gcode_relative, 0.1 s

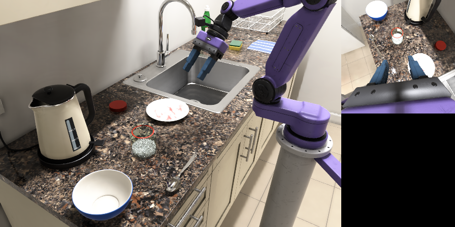R 309 -197 236, 57 22 -79, 50 -86 12, 54. Camera 565 612 624, -18 -82 -54, -98 22 0

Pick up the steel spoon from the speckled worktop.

G91 G1 X4.3 Y16.8 Z-16.8 A1.4 B-0.3 C2.2 S45.0
